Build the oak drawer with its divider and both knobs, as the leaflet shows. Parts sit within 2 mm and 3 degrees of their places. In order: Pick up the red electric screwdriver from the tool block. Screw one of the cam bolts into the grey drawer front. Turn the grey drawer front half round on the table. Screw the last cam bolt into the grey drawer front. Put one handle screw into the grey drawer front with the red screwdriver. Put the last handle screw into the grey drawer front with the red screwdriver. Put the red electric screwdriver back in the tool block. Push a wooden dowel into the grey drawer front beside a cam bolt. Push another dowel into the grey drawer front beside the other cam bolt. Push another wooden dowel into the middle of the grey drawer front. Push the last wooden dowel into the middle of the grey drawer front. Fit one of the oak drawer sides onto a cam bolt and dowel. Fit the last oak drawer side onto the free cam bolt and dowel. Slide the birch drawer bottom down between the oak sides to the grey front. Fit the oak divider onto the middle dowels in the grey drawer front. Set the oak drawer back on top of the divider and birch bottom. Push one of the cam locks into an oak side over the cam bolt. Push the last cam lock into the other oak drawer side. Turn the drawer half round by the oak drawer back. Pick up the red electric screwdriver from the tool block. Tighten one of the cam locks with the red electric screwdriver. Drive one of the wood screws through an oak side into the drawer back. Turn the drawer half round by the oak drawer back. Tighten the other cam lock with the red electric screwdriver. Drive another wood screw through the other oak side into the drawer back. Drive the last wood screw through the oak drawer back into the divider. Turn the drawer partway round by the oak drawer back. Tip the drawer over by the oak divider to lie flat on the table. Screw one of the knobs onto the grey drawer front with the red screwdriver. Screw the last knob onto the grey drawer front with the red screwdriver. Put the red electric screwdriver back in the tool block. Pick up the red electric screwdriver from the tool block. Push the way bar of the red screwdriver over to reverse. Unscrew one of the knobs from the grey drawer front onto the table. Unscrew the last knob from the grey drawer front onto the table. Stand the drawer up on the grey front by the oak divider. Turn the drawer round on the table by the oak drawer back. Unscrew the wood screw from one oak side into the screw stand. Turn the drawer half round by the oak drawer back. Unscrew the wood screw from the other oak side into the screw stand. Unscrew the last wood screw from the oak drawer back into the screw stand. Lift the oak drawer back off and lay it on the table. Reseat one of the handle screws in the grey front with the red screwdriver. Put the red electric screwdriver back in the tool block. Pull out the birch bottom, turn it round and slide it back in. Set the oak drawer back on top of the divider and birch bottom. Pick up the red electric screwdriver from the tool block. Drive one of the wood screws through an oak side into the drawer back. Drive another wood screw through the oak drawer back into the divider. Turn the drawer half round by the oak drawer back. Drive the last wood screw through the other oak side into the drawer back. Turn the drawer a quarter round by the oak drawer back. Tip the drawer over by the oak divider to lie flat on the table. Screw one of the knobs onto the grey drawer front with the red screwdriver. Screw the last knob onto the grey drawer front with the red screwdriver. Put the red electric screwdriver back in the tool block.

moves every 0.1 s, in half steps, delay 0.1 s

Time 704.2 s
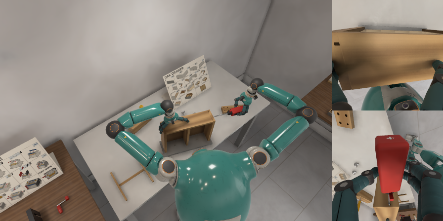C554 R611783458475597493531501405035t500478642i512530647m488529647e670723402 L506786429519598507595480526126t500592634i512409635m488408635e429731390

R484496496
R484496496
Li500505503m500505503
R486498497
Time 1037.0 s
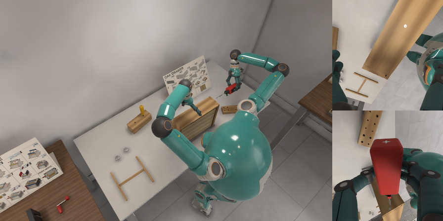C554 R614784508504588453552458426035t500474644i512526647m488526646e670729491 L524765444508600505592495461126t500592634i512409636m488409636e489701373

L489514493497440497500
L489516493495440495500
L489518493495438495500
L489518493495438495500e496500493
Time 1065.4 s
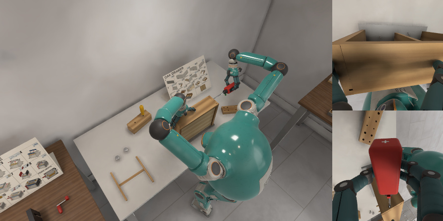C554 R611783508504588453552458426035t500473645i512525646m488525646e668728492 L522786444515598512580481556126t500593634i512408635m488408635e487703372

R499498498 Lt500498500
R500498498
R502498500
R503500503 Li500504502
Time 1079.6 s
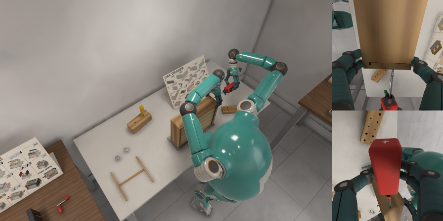C554 R611784510504588452553458426035t500473645i512525646m488525646e668728493 L572782478500600500442500581087t500553646i512448647m488448647e524734421

R512498509
R514498509
R516498512
R518498512
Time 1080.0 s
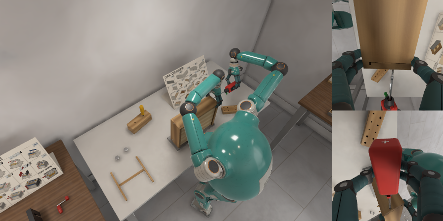C554 R614784512504588453552458426035t500473645i512525646m488525646e668728492 L573782478500600500442500582087t500553646i512448647m488448647e524734421

R522498513
R522496513
R514498509
hold
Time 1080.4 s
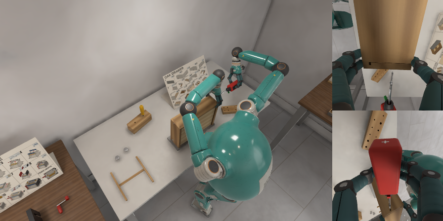C554 R617784514504588452552458426035t500473645i512525646m488525646e669727491 L573782478500600500442500582087t500553646i512448647m488448647e524734421

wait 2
Lt500472498i500523499m500522499
Lt500499500i500500501m500500501
Lt500501500i500499500m500499500
Lt500502500i500497500m500498500
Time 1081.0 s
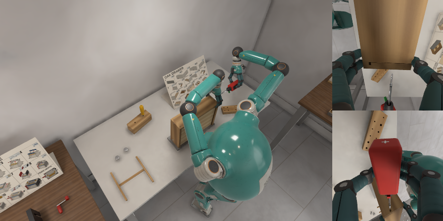C554 R619784515504588453552458426035t500473645i512525646m488525646e669727491 L573782478500600500442500582090t500554645i512447647m488447647e524734421

Lt500502500i500496500m500497500
Lt500508500i500492500m500493500
Lt500510500m500491500
Lt500506500m500495500
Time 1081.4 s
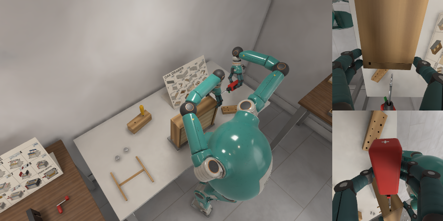C554 R619784515504588453552458426035t500473645i512525646m488525646e669727491 L573782478500600500442500582099t500559645i512442647m488443647e524734421

Lt500501500
hold
hold
Lt500499500
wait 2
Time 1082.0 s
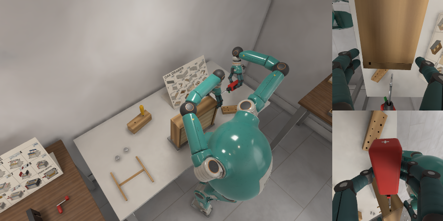C554 R619784515504588453553458426035t500473645i512525646m488525646e669727491 L573782478500600500442500581108t500564645i512438647m488438647e524734421

R500498500495506495500
R500498498490514489500
R501502496484524482500
R503502495479532477500
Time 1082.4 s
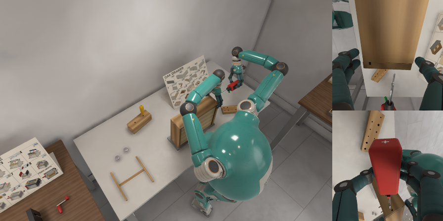C554 R619784515505586449547453425035t500473645i512525646m488525646e668728492 L573782478500600500442500581108t500563645i512438647m488438647e524734421

R505504495474538471500
R505504495472540469500
R506506493471542466500m500463481
R506504493471542466500
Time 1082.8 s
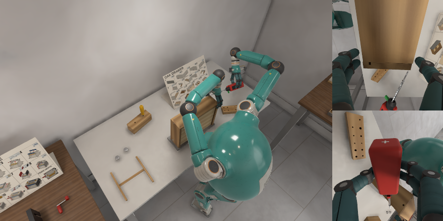C554 R619785513505574433515433427035t500473645i512525646m488525646e664730497 L573782478500600501442500581108t500563645i512438647m488438647e524734421

R508504494471542466500
R508506494471542466500
R508506492473542467500
R508504492473542467500
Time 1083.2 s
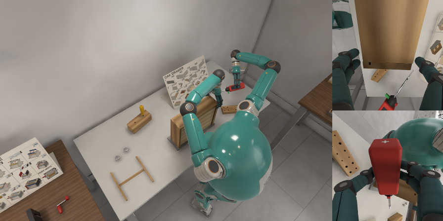C554 R621785512500559419481421442035t500473645i512525646m488525646e661732500 L573782478500600501442500581108t500563645i512438647m488438647e524734421

R508504492472542469500e493496503
R508506492472542469500
R508504492471544466500
R508502492471544466500
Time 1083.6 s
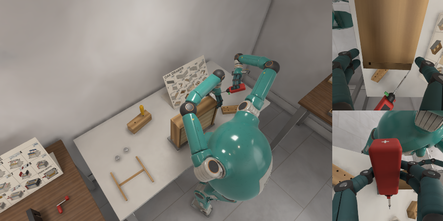C554 R622786510485543411448420470035t500473645i512525646m488525646e660732501 L573782478500600500442500581108t500563645i512438647m488438647e524734421

R508504492473540467500
R509504490473540467500
R509504490472542469500
R509502490472542469500
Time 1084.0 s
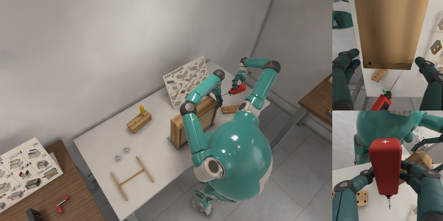C554 R623787508463528412423437512035t500473645i512525646m488525646e661731499 L573782478500600500442500581108t500563645i512438647m488438647e524734421

R509502490473542467500
R509502488471542466500
R509504488471542466500
R509502490473542467500
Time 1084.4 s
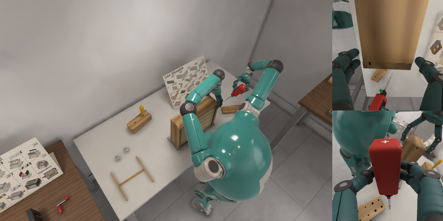C554 R624788506442522422421463548035t500473645i512525646m488525646e662726496 L573782478500600500442500581108t500563645i512438647m488438647e524734421

R509500490474540469500
R507500489475534474500
R504500493482524479500
R503500497489516487500
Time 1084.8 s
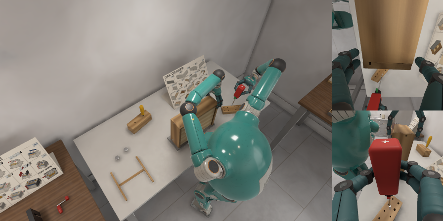C554 R625788505427522435432489573035t500473645i512525646m488525646e662720492 L573782478500600500442500581108t500563645i512438647m488438647e524734421

R500500498495508495500
hold
hold
R498506500
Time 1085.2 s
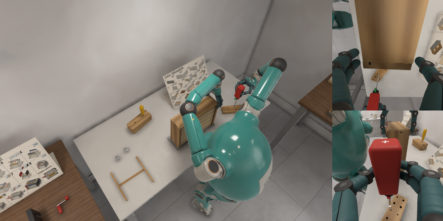C554 R625789504422524442440500580035t500473645i512525646m488525646e661718491 L573782478500600500442500581108t500563645i512438647m488438647e524734421

R496514499
R496518501
R496516501
R496510499
